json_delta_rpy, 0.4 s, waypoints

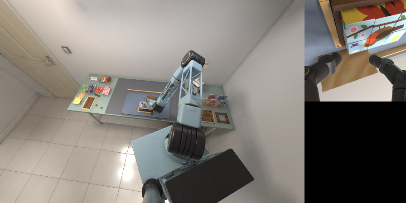R 619 -61 94, 66 -5 -75, 46 81 35, 54, tips 0 -40 176, 30 103 172, 0 38 178, -30 103 173. Base. Head -22 57. Camera 5 177 1158, 50 -20 -84, -37 -93 0

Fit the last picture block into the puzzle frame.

{"arm": {"position": {"x": -35.9, "y": -9.6, "z": 80.4}, "rotation": {"roll": -1.8, "pitch": 6.0, "yaw": -0.4}, "grip": 0.59, "thumb": {"thumb_x": 0.0, "thumb_y": -19.5, "thumb_z": 0.0}, "index": {"index_x": 0.0, "index_y": 19.9, "index_z": -13.7}, "middle": {"middle_x": 0.0, "middle_y": 19.0, "middle_z": 0.0}, "ring": {"ring_x": 0.0, "ring_y": 20.1, "ring_z": -14.3}}}
